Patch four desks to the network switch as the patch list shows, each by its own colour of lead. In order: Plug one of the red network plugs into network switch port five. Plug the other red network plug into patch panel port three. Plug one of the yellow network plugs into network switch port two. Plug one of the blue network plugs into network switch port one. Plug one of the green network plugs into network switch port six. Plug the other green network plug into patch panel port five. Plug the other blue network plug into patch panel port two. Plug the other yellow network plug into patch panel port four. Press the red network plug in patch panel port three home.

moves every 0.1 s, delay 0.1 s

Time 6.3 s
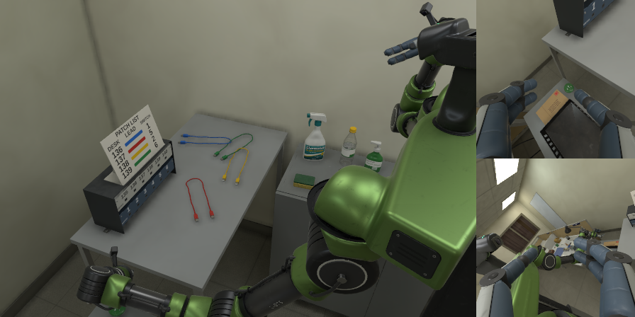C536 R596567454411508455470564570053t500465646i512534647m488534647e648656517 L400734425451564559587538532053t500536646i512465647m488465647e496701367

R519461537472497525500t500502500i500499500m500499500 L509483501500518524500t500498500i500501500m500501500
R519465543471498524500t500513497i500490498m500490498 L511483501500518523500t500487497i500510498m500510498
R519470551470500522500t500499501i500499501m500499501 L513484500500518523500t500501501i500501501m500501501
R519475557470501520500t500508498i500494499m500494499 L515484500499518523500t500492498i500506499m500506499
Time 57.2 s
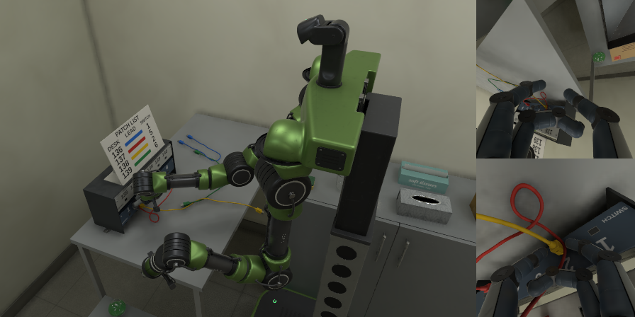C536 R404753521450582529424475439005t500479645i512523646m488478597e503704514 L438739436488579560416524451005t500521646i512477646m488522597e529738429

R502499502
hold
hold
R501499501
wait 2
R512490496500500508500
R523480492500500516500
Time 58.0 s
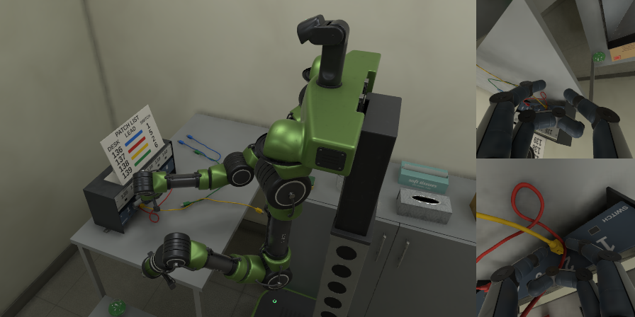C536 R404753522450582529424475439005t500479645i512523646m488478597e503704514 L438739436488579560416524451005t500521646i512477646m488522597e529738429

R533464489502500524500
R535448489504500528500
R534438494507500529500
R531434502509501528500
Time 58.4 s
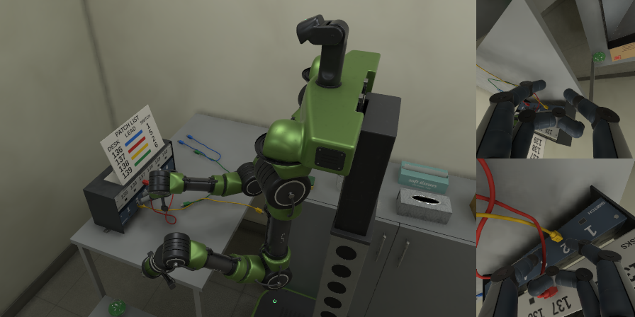C536 R412743518433568531432461439005t500479645i512523646m488478597e518718514 L438739437488579560416524451005t500521646i512477646m488522597e529738429

R530445522508502521500
R530461542505503514500t500501500
R532478559503503507500
R533488567502503502500
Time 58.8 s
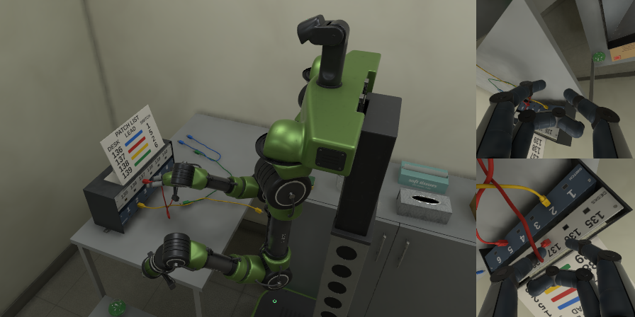C536 R421725523419546536443450435007t500477646i512523646m488478597e531727517 L437739436488579560416524451005t500521646i512477646m488522597e529738429

R534494570503503497500
R531498571503504493500
R529499571504505490500
R528499570505505488500
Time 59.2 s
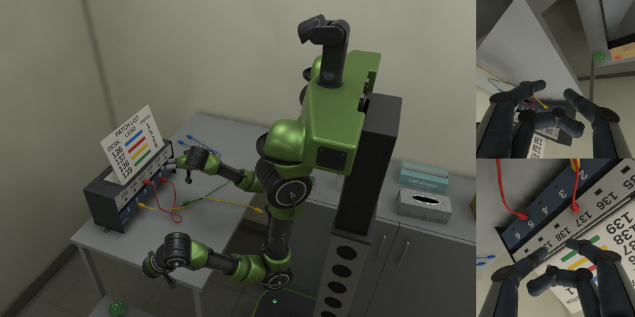C536 R432722546421546540440452436005t500479645i512523646m488478597e539731525 L438739437488579560416524451005t500521646i512477646m488522597e529738429

R529499570506505486500
R529499570505505485500
R530498570503504485500
R530498570501504486500
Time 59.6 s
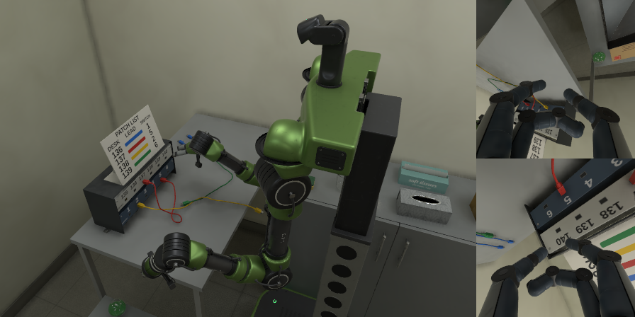C536 R442722570431555546431465437005t500479645i512523646m488478597e541732532 L438739437488579560416524451005t500521646i512477646m488522597e529738429

R529498571499503487500
R528499571496503488500
R523502572494503488500
R515507572491503488500
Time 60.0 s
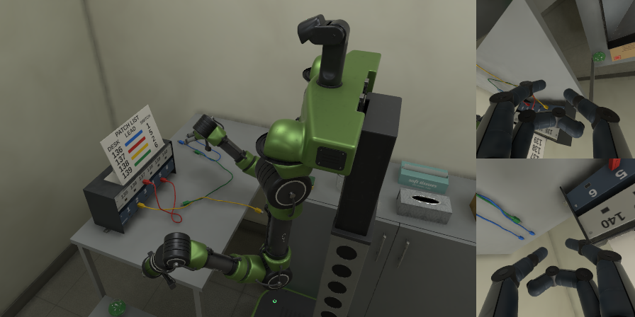C536 R452722593442566548424476440005t500479645i512523646m488478597e539731540 L438739437488579560416524451005t500521646i512477646m488522597e529738429

R500516569492502489500
R485524565494502492500
R473531559
R466535554499501498500
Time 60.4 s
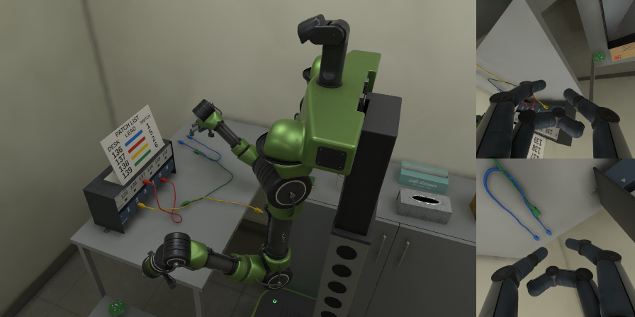C536 R454727617452577542420480444005t500479645i512523646m488478597e532726551 L438739437488579560416524451005t500521646i512477646m488522597e529738429

R463537552
R461537551501501500500
R461538550
R461539549501501501500
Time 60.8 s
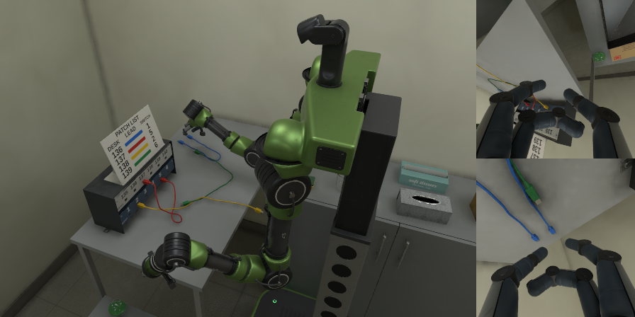C536 R442739636454579542419482445005t500479645i512523646m488478597e524718561 L438739437488579560416524451005t500521646i512477646m488522597e529738429

R468541540
R476540530
R486530516501500501500
hold
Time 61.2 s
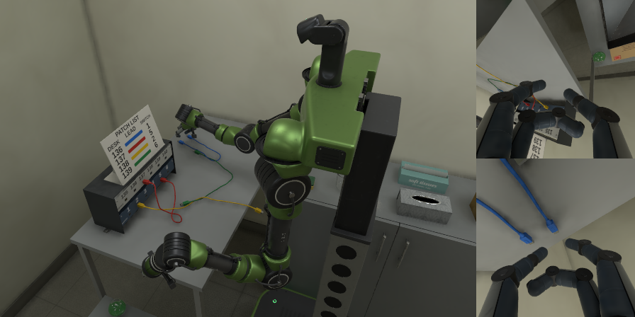C536 R431753651455578542418482446005t500479645i512523646m488478597e514705570 L438739437488579560416524451005t500521646i512477646m488522597e529738429

hold
R500500498
hold
hold
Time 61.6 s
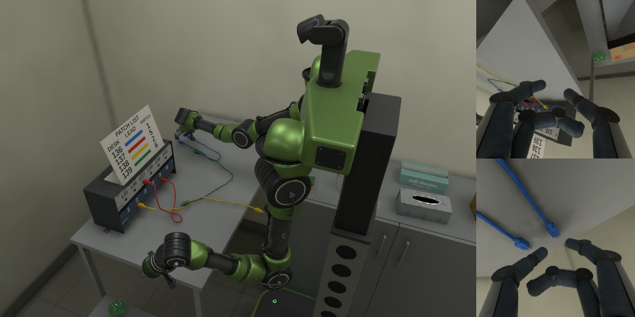C536 R429757653454578543418482445005t500479645i512523646m488478597e513702572 L438739437488579560416524451005t500521646i512477646m488522597e530738429

hold
hold
R501498498
hold
hold
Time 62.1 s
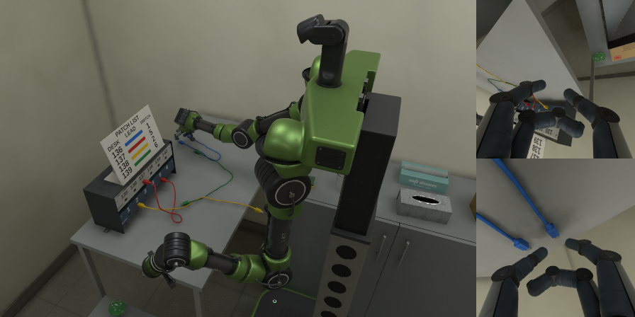C536 R429757653454578543418482445005t500479645i512523646m488478597e512702572 L438739437488579560416524451005t500521646i512477646m488522597e529738429

hold
R500509498
R499518498500499501500
R499523498
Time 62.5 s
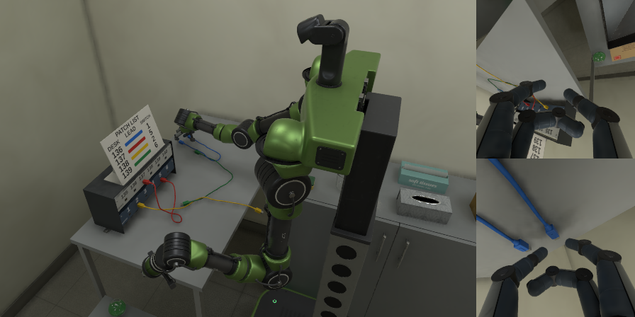C536 R429758652454578543418482445005t500479645i512523646m488478597e512702572 L438739437488579560416524451005t500521646i512477646m488522597e529738429

R500520498
R501513499
hold
hold
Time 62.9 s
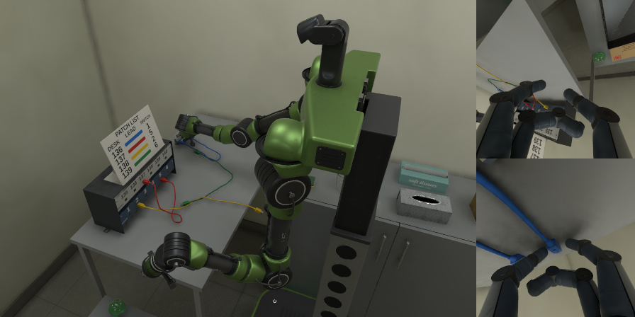C536 R428764652453577543419481445004t500480645i512523646m488478597e511701572 L438739437488579560416524451005t500521646i512477646m488522597e529738429

Rt500499501
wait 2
Ri500487499
Rt500506500i500480493
Rt500519496i500480492
